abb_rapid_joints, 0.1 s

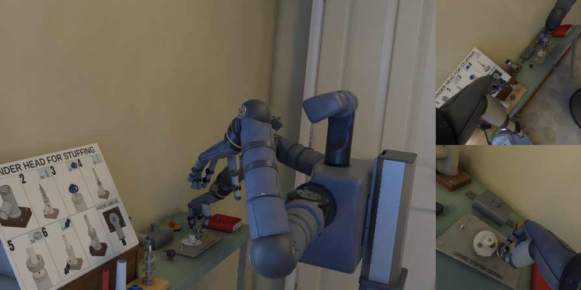R joints 99 30 -102 120 -124 81 -85, 495 -54 50, 0 -1 -100, 100 0 0, 5, tips 16 32 124, 16 59 126, 6 44 66, -10 41 58, -21 40 52. L joints 98 97 -31 127 123 -105 24, 251 350 317, 0 0 -100, -94 34 0, 96, tips 15 12 123, 21 -106 124, 4 -106 125, -13 -107 122, -28 -104 102. Torso joints 618. Base. Camera -261 1520 669, 40 -90 -19, -91 -42 7
T_ROB_R: MoveAbsJ [98.9,29.9,-101.9,119.6,-124.3,81.3,-85.1], vmax, fine, tool0;
T_ROB_R: g_MoveTo 4.8;
T_ROB_R: Set_thumb [15.7,31.9,124.0];
T_ROB_R: Set_index [16.1,59.3,125.8];
T_ROB_R: Set_middle [6.4,44.1,65.7];
T_ROB_R: Set_ring [-9.6,40.8,58.1];
T_ROB_R: Set_little [-21.0,40.0,52.5];
T_ROB_L: MoveAbsJ [97.9,97.2,-30.6,127.4,123.3,-105.3,23.9], vmax, fine, tool0;
T_ROB_L: g_MoveTo 96.0;
T_ROB_L: Set_thumb [15.1,12.0,123.1];
T_ROB_L: Set_index [21.1,-105.7,124.2];
T_ROB_L: Set_middle [4.0,-106.2,125.3];
T_ROB_L: Set_ring [-12.5,-106.9,121.5];
T_ROB_L: Set_little [-28.1,-104.4,102.2];
Set_torso [617.6];
Set_base [0.0,0.0,0.0];

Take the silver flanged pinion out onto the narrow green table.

T_ROB_R: MoveAbsJ [102.0,29.9,-99.1,119.5,-119.6,83.0,-86.9], vmax, fine, tool0;
T_ROB_R: g_MoveTo 0.0;
T_ROB_R: Set_thumb [16.2,39.6,121.8];
T_ROB_R: Set_index [17.2,51.0,123.3];
T_ROB_R: Set_middle [6.4,44.1,63.4];
T_ROB_R: Set_ring [-9.7,41.1,57.6];
T_ROB_R: Set_little [-20.6,40.2,52.3];
T_ROB_L: MoveAbsJ [97.9,97.3,-30.7,127.4,123.4,-105.3,23.8], vmax, fine, tool0;
Set_base [0.0,0.1,0.0];
